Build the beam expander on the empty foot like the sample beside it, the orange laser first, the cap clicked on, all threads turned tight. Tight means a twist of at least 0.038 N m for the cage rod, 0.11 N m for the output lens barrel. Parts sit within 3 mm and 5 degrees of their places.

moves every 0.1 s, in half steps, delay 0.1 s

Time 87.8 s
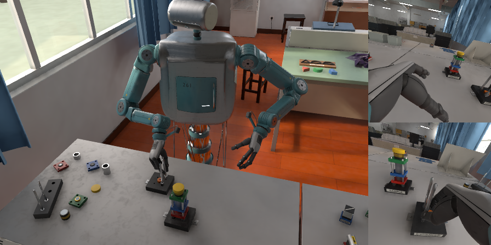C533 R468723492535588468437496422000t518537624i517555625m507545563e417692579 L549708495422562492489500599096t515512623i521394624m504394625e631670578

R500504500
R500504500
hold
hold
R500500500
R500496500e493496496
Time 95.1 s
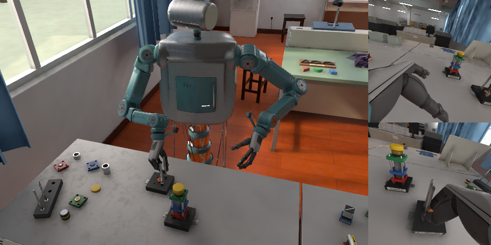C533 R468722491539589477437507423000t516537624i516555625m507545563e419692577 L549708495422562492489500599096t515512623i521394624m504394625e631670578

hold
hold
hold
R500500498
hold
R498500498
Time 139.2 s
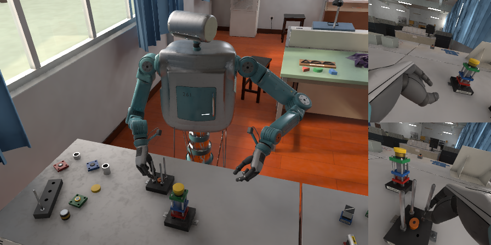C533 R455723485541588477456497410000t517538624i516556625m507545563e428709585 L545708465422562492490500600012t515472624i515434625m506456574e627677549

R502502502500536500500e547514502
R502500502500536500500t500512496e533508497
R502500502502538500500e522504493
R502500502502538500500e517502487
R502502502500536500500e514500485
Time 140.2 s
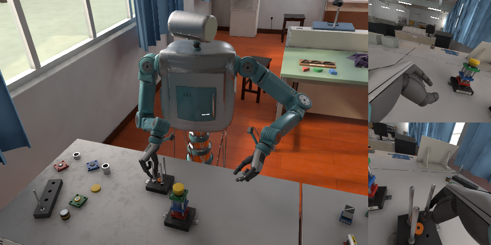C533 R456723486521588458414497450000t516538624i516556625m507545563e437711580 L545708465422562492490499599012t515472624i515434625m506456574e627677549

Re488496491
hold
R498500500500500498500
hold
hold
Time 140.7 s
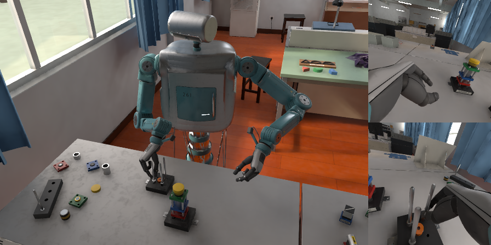C533 R456723486521588457413497452000t516538624i516556625m507545563e436710579 L545708465422562492490499599012t515472624i515434625m506456574e627677549

Rt501506498i501495498
Rt500501500i500499500
Rt500499500i500501500
Rt500499500i500502500
Rt500498500i500502500
Rt500498500i500503500
Rt499495499i499504500m500499504
Rt499496500i499504500
Rt499498500m500499508
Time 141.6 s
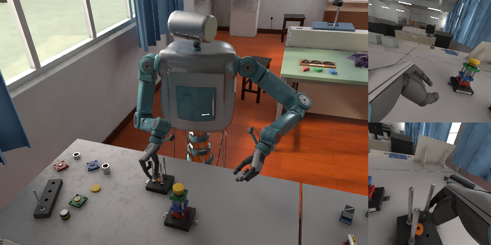C533 R455723486521588457413497451006t516532624i516561625m507544566e436710579 L545708465422562492490500600012t515472624i515434625m506456574e627677549

Rm500500505
hold
Rm500500502
R499500504i500499500m500500502
R493500513
R487500520500500498500m500500502
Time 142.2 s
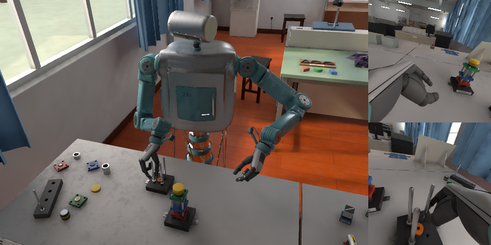C533 R455723486521588457413497451006t515532625i516562626m507544572e435711580 L545708465422562492490499600012t515472624i515434625m506456574e627677549

R483500521499498494500m500500502
R482500515494494490500
R483502502488490491500
R483502492482488488500
R483502486477486485500e454490539
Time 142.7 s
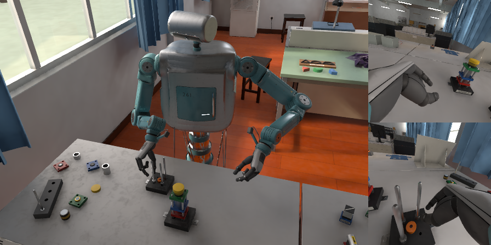C533 R451723489529584454415500447006t515532625i516561626m507544574e428710588 L545708465422562492490500600012t515472624i515434625m506456574e627677549

R483502484475482482500
R483504484475482482500
R487504483476482480500
R492504482476482480500
R495502478478486481500
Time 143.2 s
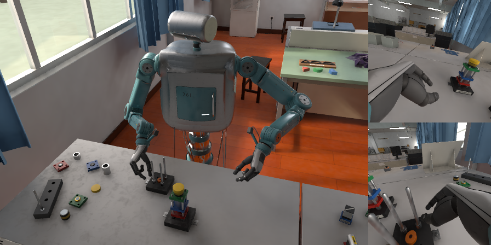C533 R448724485547568444424500435006t515532625i516561626m507544574e419707595 L545708465422562492490500600012t515472624i515434625m506456574e627677549

R499502475483488484500
R507502467488490489500
R516502454493494494500
R524500448
R528498447
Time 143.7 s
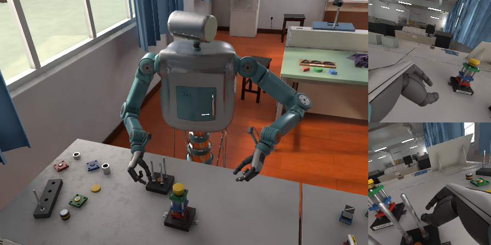C533 R450724475561553441431500428006t515532625i516561626m507544574e418706589 L545708465422562492490500599012t515472624i515434625m506456574e627677549

R525498454
R518500467
R515500487
R519500508e509504506
R516500520e504504517
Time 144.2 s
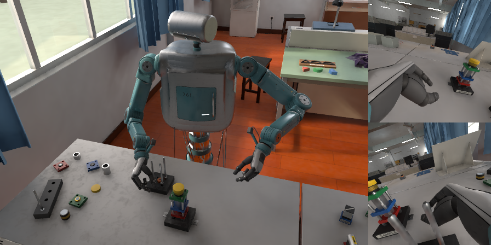C533 R456723467561553441431500428006t515532625i516561626m507544574e423708583 L545708465422562492490499599012t515472624i515434625m506456574e627677549

R505500522e500504518
R501500523e497502522
R498500526t499495500e497502524
R500498529t499493500e498502526
R499498531t498490501e500504529
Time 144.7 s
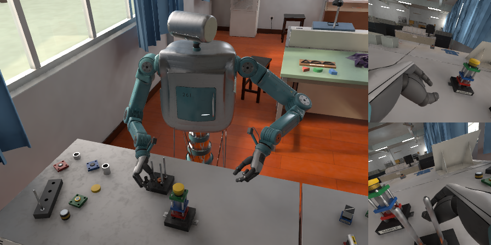C533 R456724470561554442431501428000t517540623i516561626m507544574e421707586 L545708465422562493490499599012t515472624i515434625m506456574e627677549

R503498531t498487502e501504531 L501498504
R506498530t498485502e504506530
R505500524t499486502e507506524
R505500524t499484502e507504524
R505500524t500483502e505504524
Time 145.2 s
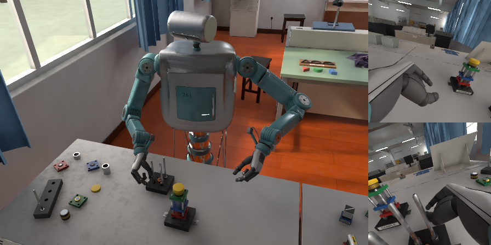C533 R453723475561553442431500428000t515538623i516561626m507544574e418707591 L544708465422562493490499600012t515472624i515434625m506456574e627677549

R505500524t500482502e503504523
R505500524t500481503e503502523
R505500524t500480503e503502523
R507500524t501480503e503502523
R505500522t501481503e501500521
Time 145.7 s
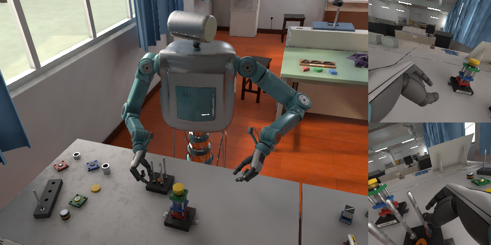C533 R451723480561554441431500428003t514535623i516561626m507544574e417706596 L545708465422562493490499600012t515472624i515434625m506456574e627677549

R501500515e497498514
R492500500t502480503e492496500
R491500494e491496494
R495498497t501483502e495498497
Rt501488501e498500502
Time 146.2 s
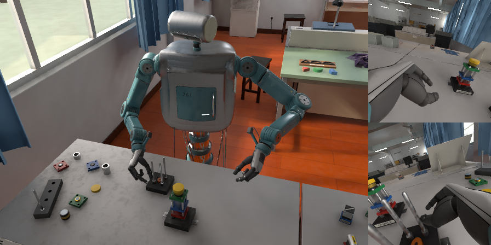C533 R449724480561553441431500428011t515526625i516561626m507544574e415706596 L545708465422562492490499599012t515472624i515434625m506456574e627677549

Rt500490501
Rt500492501
R510498490t500493501
R520500464t500495501
R530500441t501497501
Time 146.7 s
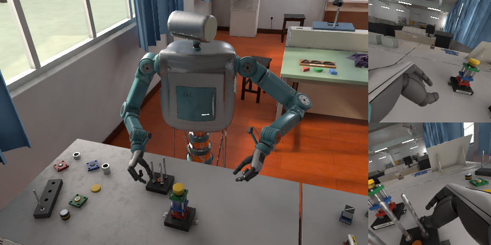C533 R450723477561553441431500428014t514524626i516561626m507544574e417706592 L545708466422562492490500600012t515472624i515434625m506456574e627677549

R536500432t502499500
R534498450t502502500
R527500488t501507499
R515500514t500508499e510504510
R505500522t500507499e498502518
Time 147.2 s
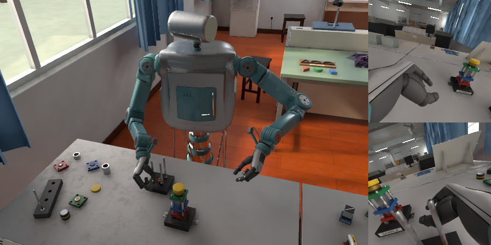C533 R457723468561553442431500428007t516531625i516561626m507544574e423708583 L545708465422562492490499599012t515472624i515434625m506456574e627677549

R503500523t499502499e495502521
R500500527
R500500529t497495500
R499500531t497491501
R501500533t496488501
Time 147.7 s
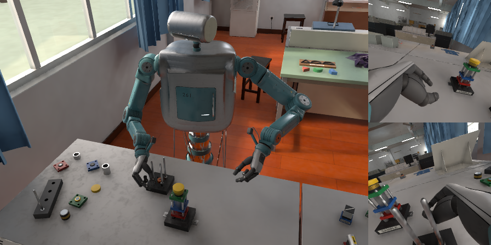C533 R455723472561554442431501427000t516541623i516561626m507544574e420707586 L544708465422562493490499600012t515472624i515434625m506456574e627677549

R503500531t497486502
R503500523t498486502
R505500522t499484502
R505500524t499483502
R505500524t500482503
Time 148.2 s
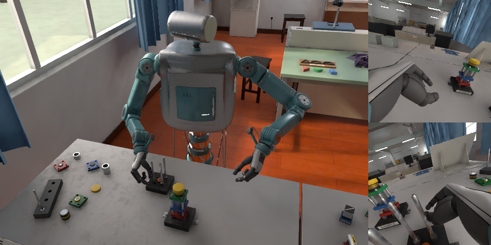C533 R453723477561554442431500428000t514539622i516561626m507544574e418707592 L544708465422562493490499600012t515472624i515434625m506456574e627677549

R505500524t500481503
R505500524t500480503
R505500524t501479503
R503502521
R499502514t502480503
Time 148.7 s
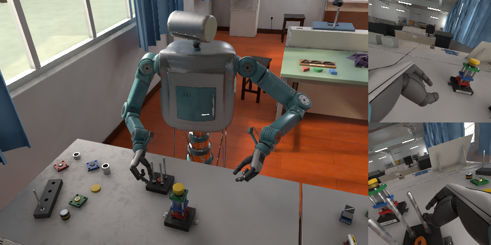C533 R451723481561554441431500428003t514535623i516561626m507544574e417706596 L545708465422562493490499600012t515472624i515434625m506456574e627677549

R491500502
R497498479t501480503
R512498456
R528500439t502489502e524506438
R538500433t502494501e531506433
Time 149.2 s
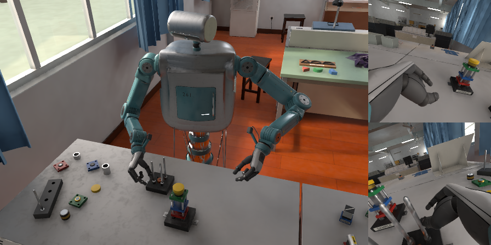C533 R451724474561553441431500428018t513520626i516561626m507544574e418706589 L544708466422562492490500600012t515472624i515434625m506456574e627677549

R538500451t503499501e533508452
R531498489t502505500e527510488
R519500515t501509499e516510512
R507500522t500510498
R503500525t499506498
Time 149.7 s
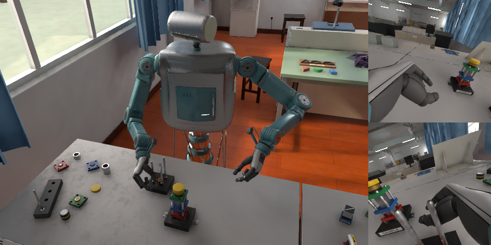C533 R457724469562553442431500427007t517530625i516561626m507544574e422707584 L544708465422562493490499599012t515472624i515434625m506456574e627677549

R500500527t498502499
R499500531t497497500
R496500534t496492501
R498500536t495489501
R500500537t494485502
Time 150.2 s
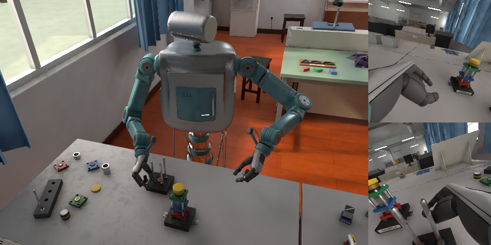C533 R454724473562554443431501427000t516540623i516561626m507544574e419707587 L544708465422562493490499600012t515472624i515434625m506456574e627677549

R504500530t496485501
R503500521t497484502
R506502520t498483502
Rt498482503
Rt499481503
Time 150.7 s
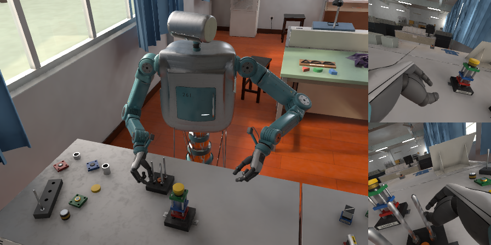C533 R453723477561554442431500428000t514539622i516561626m507544574e418707591 L544708465422562493490499600012t515472624i515434625m506456574e627677549

Rt499479503
Rt500479503
R511502513t500478503
R508502520t500477503
R506500526t500477503
R506500528t500476503
R506500526
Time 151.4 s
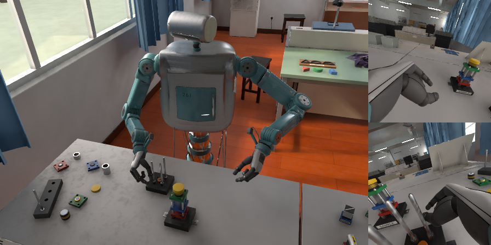C533 R451723479561554441431500428004t514534624i516561626m507544574e417706595 L544708465422562493490499600012t515472624i515434625m506456574e627677549

R507502524t501478502
R502502517
R495500503t500477502
R488498499
R486498509
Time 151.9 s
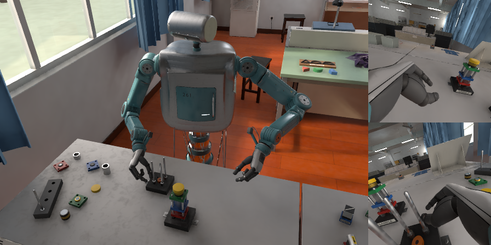C533 R450724481561554441431500428009t516528625i516561626m507544574e416706596 L545708465422562492490499599012t515472624i515434625m506456574e627677549

R486498515500494500500t499480501i500504500
R490500516503488503500t498482500
R497502505507480506500t498487500
R499500496508474510500t500509500e428448465
R499502494508468512500t500517499
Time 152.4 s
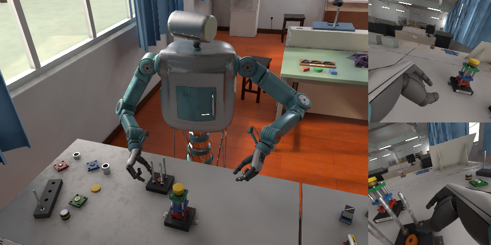C533 R447724483565557449438500421031t514509625i516565626m507544574e404698594 L545708465422562492490500599012t515472624i515434625m506456574e627677549

R499502496509466514500t501518499
R499502494509466514500
R501500494507466514500
R501502494507466516500
R501502494507466516500
